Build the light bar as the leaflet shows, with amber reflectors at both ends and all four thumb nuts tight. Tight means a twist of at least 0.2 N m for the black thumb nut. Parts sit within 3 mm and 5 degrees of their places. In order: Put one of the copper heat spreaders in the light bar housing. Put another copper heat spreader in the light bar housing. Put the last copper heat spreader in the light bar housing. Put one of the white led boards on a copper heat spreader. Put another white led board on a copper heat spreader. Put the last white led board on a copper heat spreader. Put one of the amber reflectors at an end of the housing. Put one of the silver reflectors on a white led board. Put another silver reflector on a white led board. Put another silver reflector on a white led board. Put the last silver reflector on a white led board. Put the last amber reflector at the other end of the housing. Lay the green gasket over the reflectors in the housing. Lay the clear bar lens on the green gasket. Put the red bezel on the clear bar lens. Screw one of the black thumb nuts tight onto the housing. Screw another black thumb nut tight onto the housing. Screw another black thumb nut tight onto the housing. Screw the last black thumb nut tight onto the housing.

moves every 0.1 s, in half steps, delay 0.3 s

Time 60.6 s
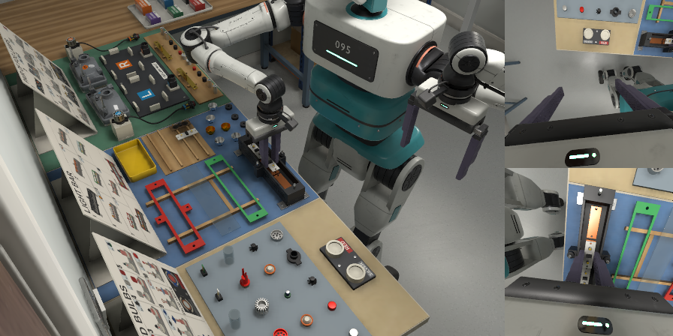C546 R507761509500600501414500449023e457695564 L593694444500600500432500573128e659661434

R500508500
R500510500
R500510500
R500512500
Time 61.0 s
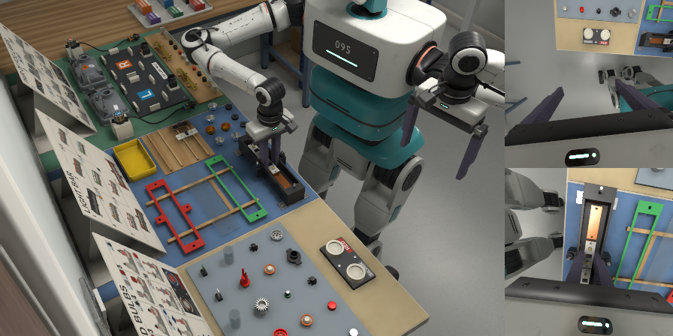C546 R507763509500600501414500449023e457696564 L593694444500600500432500573128e659661434

R500500500500500500500
hold
hold
hold
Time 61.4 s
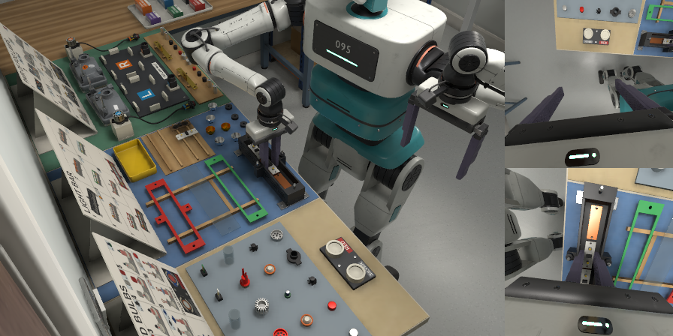C546 R507763509500600500414500449023e457696564 L593694444500600500432500573128e659661434

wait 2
R500500500500500500510
R500500500500500500504
R500498500
R500472500
R496442502500496500500
R475410515500480500500
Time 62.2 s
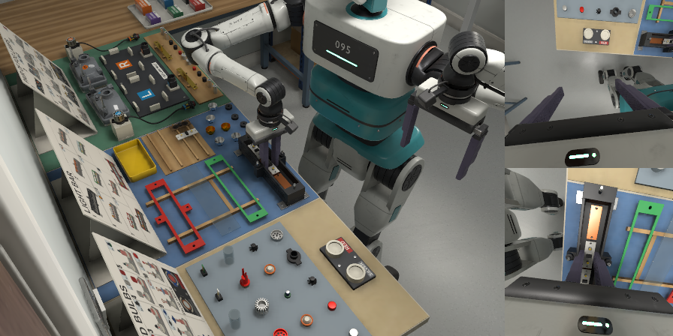C546 R507763508500600500414500449023e457696564 L593694444500600500432500573128e659661434

R449416531500462500506
R423450550500446500500
R400478563500436500500
R390498569502428500500
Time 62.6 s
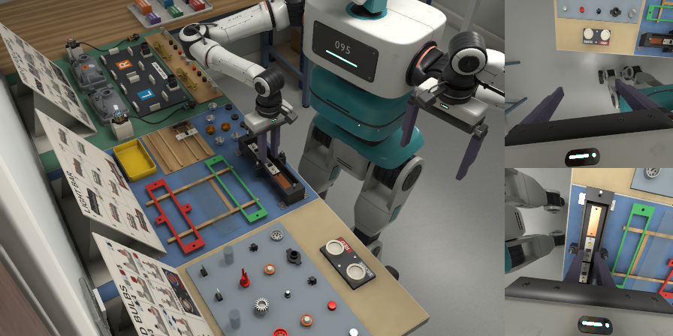C546 R504751511500600500420500440027e454688570 L593694444500600500432500573128e659661434

R389510572502424500500
R389516570502422500500
R389516570500422502500
R390518569500424502500
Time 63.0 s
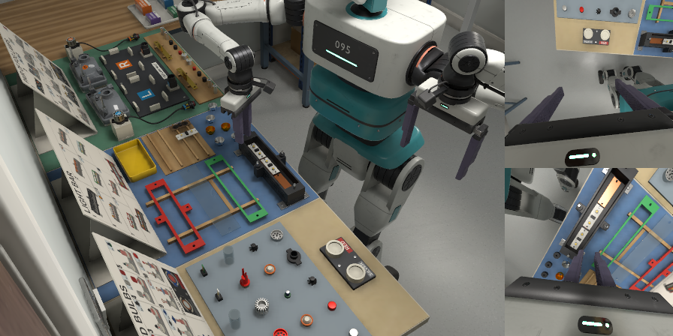C546 R482746525500600500458500409027e454683598 L593694444500600500432500573128e659661434

R392520569502426502500
R398532565502434502500
R411544555500444502500
R442548538500460502500
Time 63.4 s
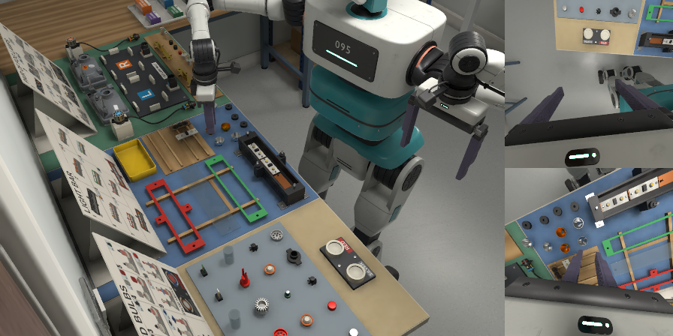C546 R458750540501600500514500401031e460681617 L593694444500600500432500573128e659661435

R472546517500476502500
R490530505500488502500
hold
hold
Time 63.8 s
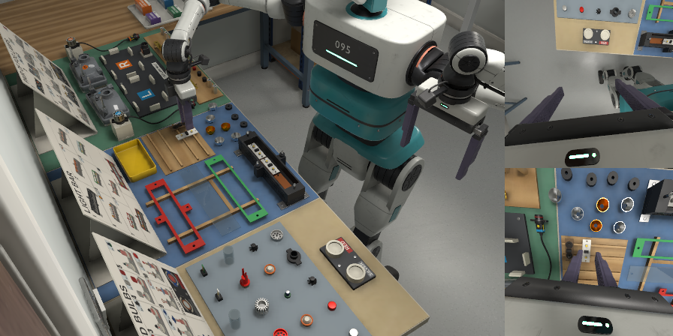C546 R442759550501600500548500412031e463682622 L593694444500600500432500573128e659661434

hold
R502516498
R502532496
R502530498
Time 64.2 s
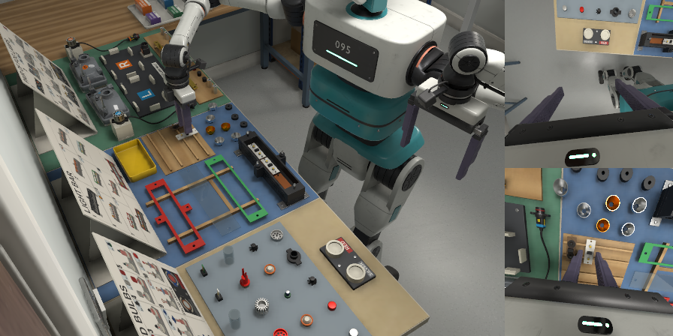C546 R441762551500600500551500414031e463682622 L593694444500600500432500573128e659661434

R502518500e498498496
R500510500
R500504498500500500486
hold
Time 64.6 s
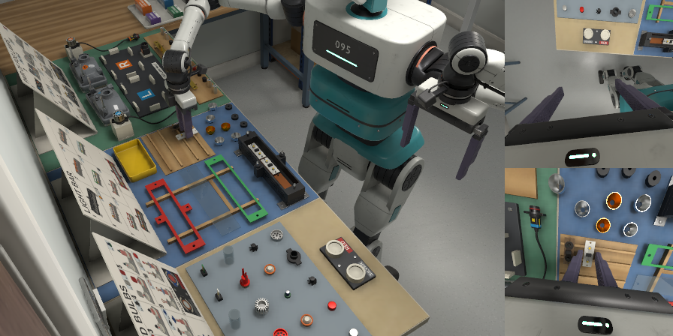C546 R442767550500600500551500414031e462683621 L593694444500600500432500573128e659661434

hold
hold
R500494500
R500474500
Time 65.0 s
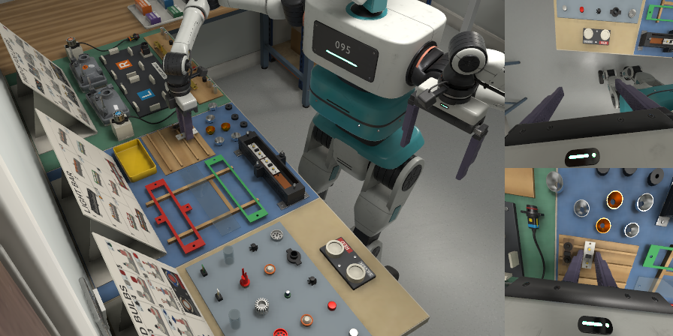C546 R442768550500600500551500414024e462683620 L593694444500600500432500573128e659661434

R506456495500504500490
R530454477500516500500
R558462454500528500500
R582474435500542500500
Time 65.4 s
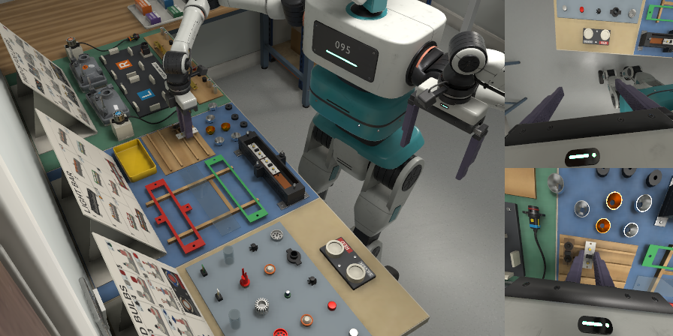C546 R442765550500600500550500414023e462682621 L593694444500600500432500573128e659661434

R597480426500552500500
R605482421500560498500e470510421
R606482419500566498500
R604480419500568498500
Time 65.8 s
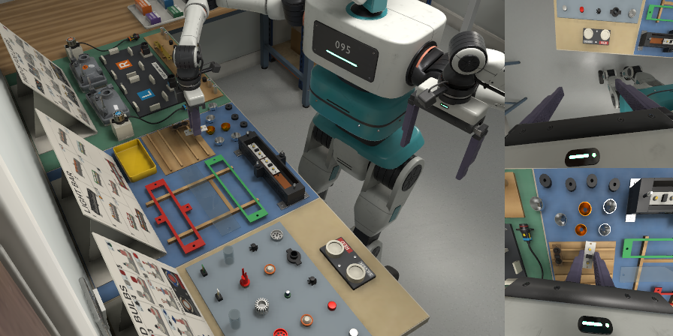C546 R456757539499600500527500404023e458684612 L593694444500600500432500573128e659661434

R605480421498570498500
R605482421498570498500
R604482419500568500500
R602482419500566500500
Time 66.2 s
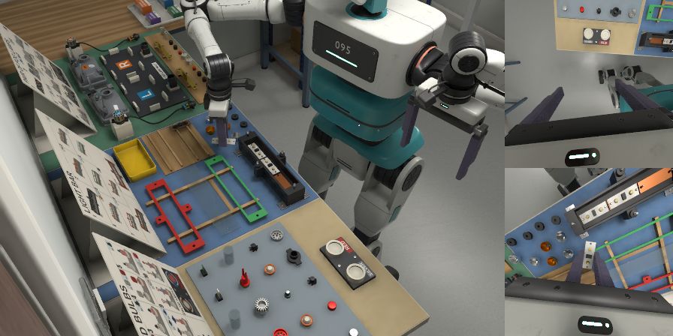C546 R479753521500600501479501402023e453687589 L593694444500600500432500573128e659661434

R603486421498564500500
R597500426498556498500
R586516435498546498500
R556534458498532498500
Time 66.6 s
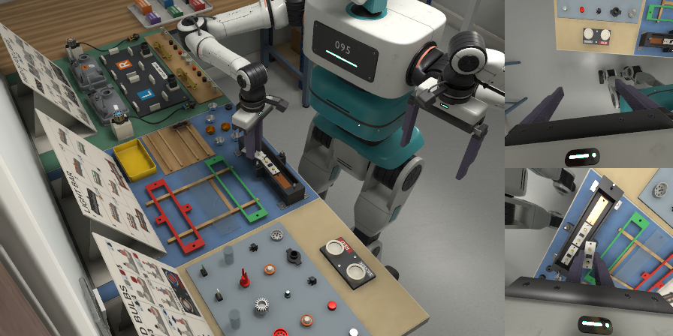C546 R501749504500600501434501425023e457690559 L593694444500600500432500573128e659661434

R524540481498518500500
R505528493
R500512498
R500504500
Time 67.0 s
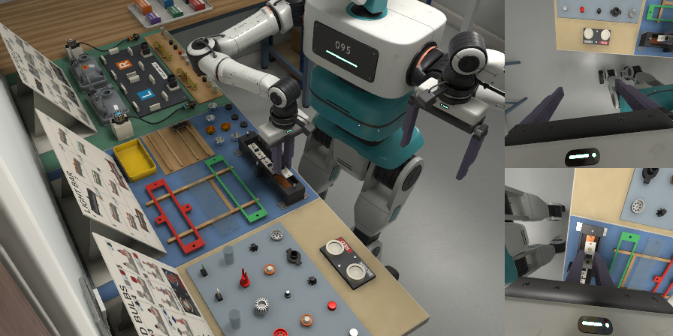C546 R517753492500600501415500448023e464694545 L593694444500600500432500573128e659661434

hold
hold
hold
hold
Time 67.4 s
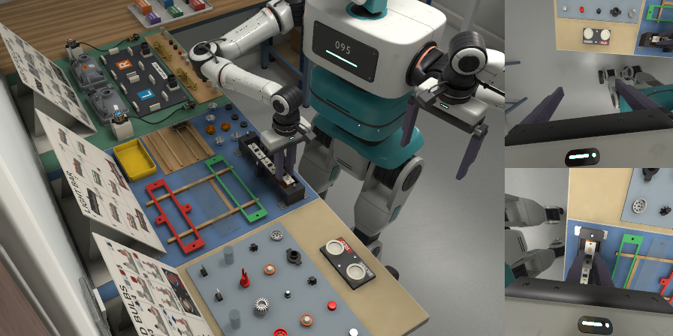C546 R517756492500600500414500449023e464695545 L593694444500600500432500573128e659661435

R500504502
R500508502
R500510502
R500510500
R500510500
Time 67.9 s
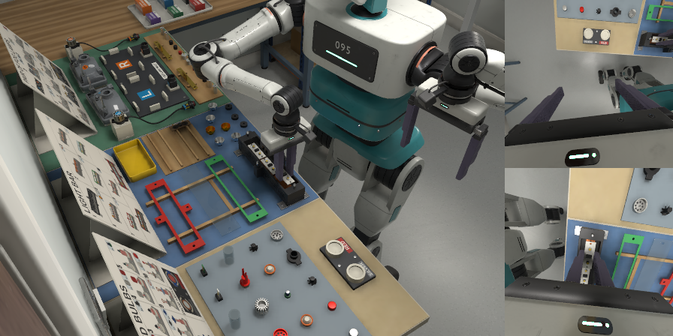C546 R517757492500600500414500449023e464695545 L593694444500600500432500573128e659661435

R500510502
R500510502
R500512500
R500512500
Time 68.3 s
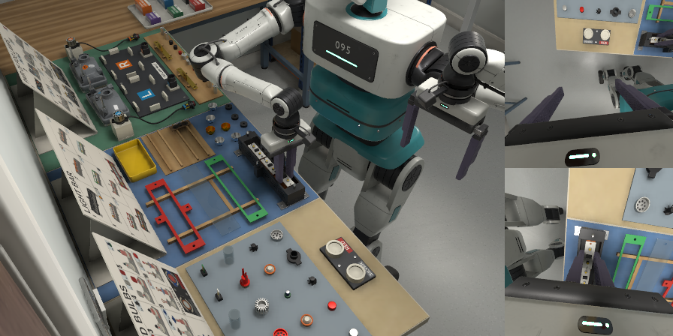C546 R517759492500600500414500449023e465697546 L593694444500600500432500573128e659661435

R500510500
R500510500
R500510500
R500510500500500498500
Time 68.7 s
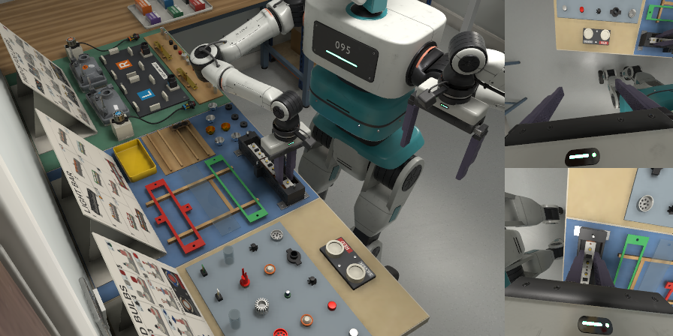C546 R517762492500600500414500449023e465698546 L593694444500600500432500573128e659661435

R500510500
R500512500
R500514500
R500500500
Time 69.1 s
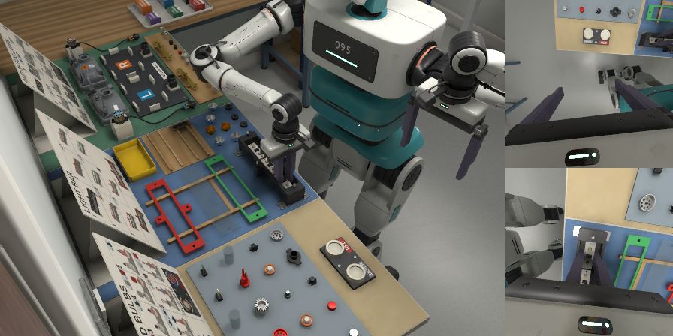C546 R517763492500600500414500449023e465699547 L593694444500600500432500573128e659661435

hold
hold
hold
hold
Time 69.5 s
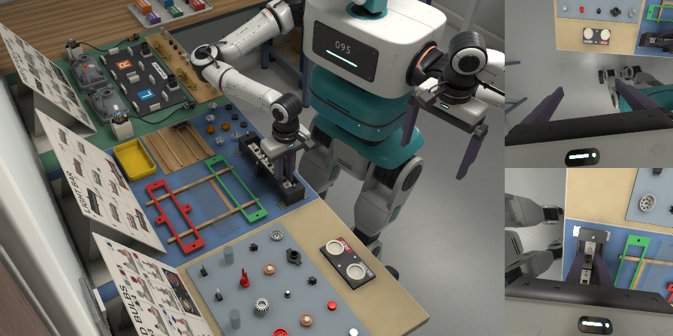C546 R517763492501600500414500449023e465699546 L593694444500600500432500573128e659661434

hold
R500500500500500500510
R500500502500500500504
R500486502
R500458500
R491436513500496500500
R474412539500490500500
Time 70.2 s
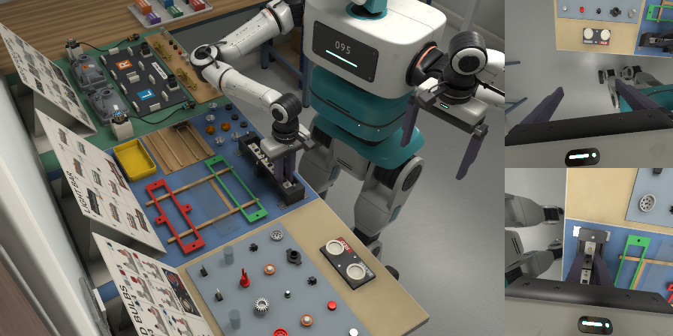C546 R517763492500600500414500449023e464698547 L593694444500600500432500573128e659661435

R453434571500486502517
R437474593500482502500
R426496606500478500500
R425504612502474500500
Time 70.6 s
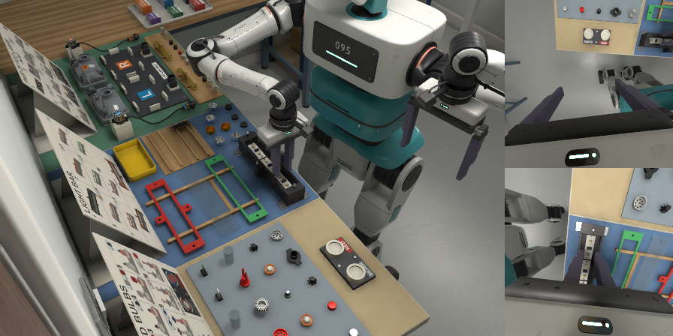C546 R513750498500600500417500445027e459691554 L593694444500600500432500573128e659661435

R427508612502474500500
R427510612502474500500
R425510612502474502500
R425510612502474502500
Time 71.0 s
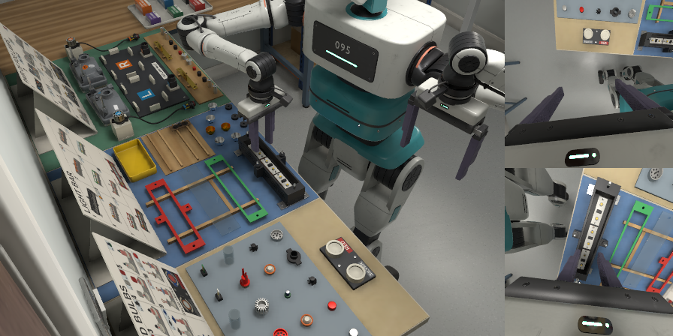C546 R498749521500600499427499431042e453689586 L593694444500600500432500573128e659662435

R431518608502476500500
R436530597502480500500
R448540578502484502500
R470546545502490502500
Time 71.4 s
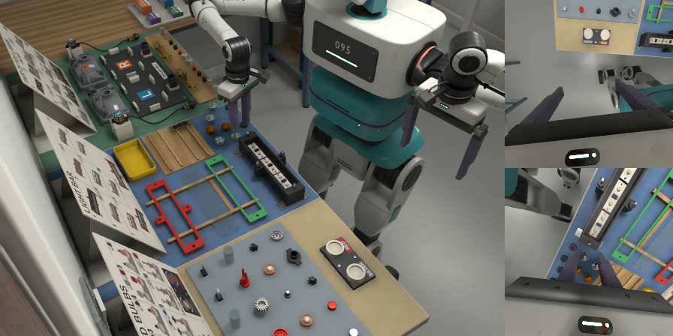C546 R482751545500600499442499419042e463682622 L593694444500600500432500573128e659661434

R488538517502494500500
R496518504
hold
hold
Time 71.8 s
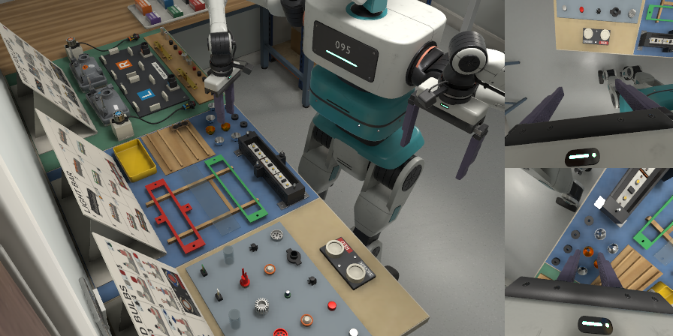C546 R473760559500600500450500413042e471679633 L593694444500600500432500573128e659661434

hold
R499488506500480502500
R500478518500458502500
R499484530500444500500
